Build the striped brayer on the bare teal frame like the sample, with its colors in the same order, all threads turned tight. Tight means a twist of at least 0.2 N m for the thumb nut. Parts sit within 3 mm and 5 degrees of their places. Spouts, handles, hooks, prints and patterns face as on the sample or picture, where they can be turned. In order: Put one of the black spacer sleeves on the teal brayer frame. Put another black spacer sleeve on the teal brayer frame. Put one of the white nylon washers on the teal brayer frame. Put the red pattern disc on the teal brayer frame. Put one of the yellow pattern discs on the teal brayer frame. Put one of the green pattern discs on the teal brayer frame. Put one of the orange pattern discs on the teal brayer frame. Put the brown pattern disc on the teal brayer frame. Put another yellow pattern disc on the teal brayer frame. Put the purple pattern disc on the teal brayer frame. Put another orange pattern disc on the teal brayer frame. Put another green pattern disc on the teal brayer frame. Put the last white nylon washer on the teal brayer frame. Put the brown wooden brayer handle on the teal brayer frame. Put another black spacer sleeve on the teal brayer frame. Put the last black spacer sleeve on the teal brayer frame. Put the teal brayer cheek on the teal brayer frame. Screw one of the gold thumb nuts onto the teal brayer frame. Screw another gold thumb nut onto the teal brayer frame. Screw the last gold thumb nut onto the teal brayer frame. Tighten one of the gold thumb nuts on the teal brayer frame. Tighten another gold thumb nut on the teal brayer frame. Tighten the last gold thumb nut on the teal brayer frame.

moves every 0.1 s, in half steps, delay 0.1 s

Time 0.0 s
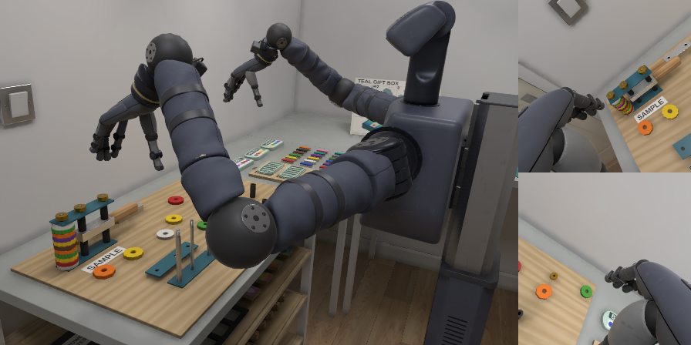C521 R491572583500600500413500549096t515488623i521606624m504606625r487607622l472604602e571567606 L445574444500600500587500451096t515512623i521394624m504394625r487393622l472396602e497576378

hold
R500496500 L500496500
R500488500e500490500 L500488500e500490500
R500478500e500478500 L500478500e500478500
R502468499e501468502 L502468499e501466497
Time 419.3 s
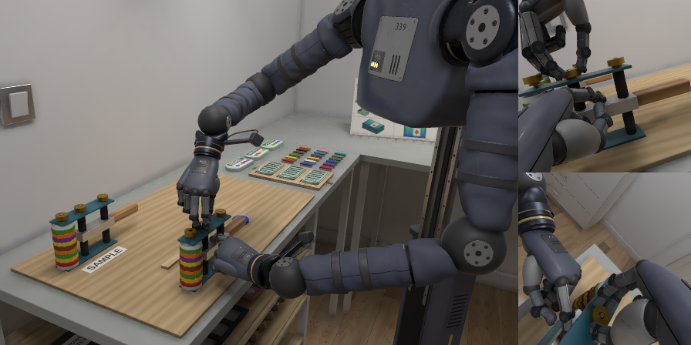C521 R476614460500600500478499402017t515530624i524561625m506563625r490540565l479539559e503559560 L489639460476573565577554467000t533422594i529390621m506460564r490463559l478462554e589591402

Rr500500497l501500497 Li493526505
R496502499500506500500t502526490m500486494r500500497
R496502499499514498500r500500497l501500498
R496502501500522500500r500500497l500500498
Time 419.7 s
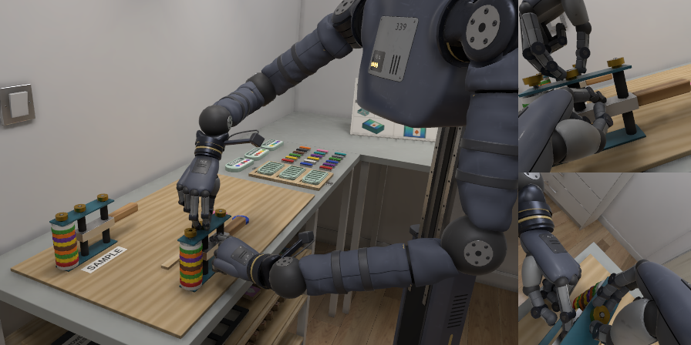C521 R476614460500600500475500403016t515531624i524560625m507563625r490540561l479539555e503559560 L489639460476573565577554467000t533422594i529390622m506460564r490463559l478462554e589591402

R496502501500526500500t504529488i497487495m499484493l500500498
R496502501500526500500t505533486i497485495m498482492r500501497l500501498
R496502499500526500500t507536483i496484493m498480490 Li493525504
R494502502500528500500l500501499
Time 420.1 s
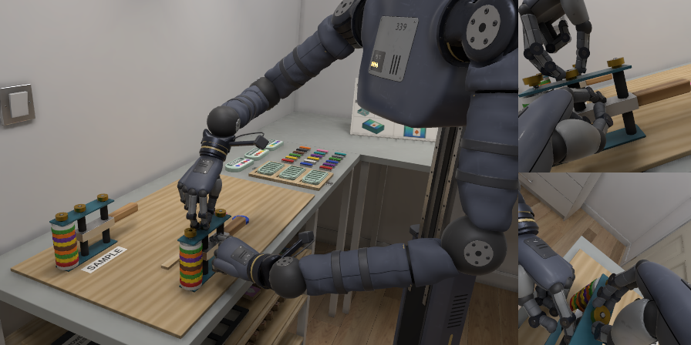C521 R476614460500600500458500409015t512532624i524559625m506564625r490540558l479540553e506562560 L489639460476573565577554467000t533422594i529390621m506460564r490463559l478462554e589591402

R494502502500528500500t509536483m499479490r499501499l500501499
R492502503502528499500t511536483i498485494
R492502503502528499500
R492502503500528500500t514536483r500501499l500501499 Li493526505
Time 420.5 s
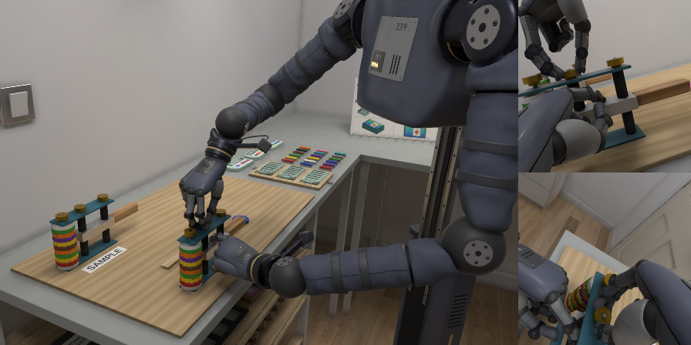C521 R476614460500600500441500419015t509532623i524558624m508565626r490541557l479541552e509566558 L489639460477573564577554467000t533422594i529390621m506460564r490463559l478462554e589591402

R494502502500520500500
R494500502
Rt516535483m497478489r500501499
hold
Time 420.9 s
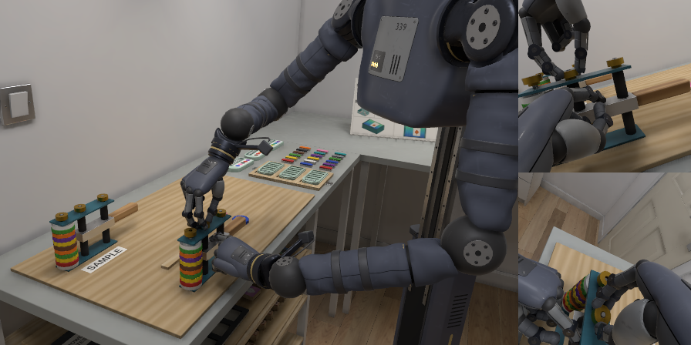C521 R476614460500600500433500426014t509533623i525558624m508565626r490542556l478542551e512569557 L489639460477573564577554467000t533422594i528390621m506460564r490463559l478462554e589591402

Rt515531487i496488495m498481491
Rt506513496i498495498m501492497 Li494526506
Rt500499500i500500499m501501500r500499500
Rt500498500i500501500m501502500
Rt500497500i500503500m501503500
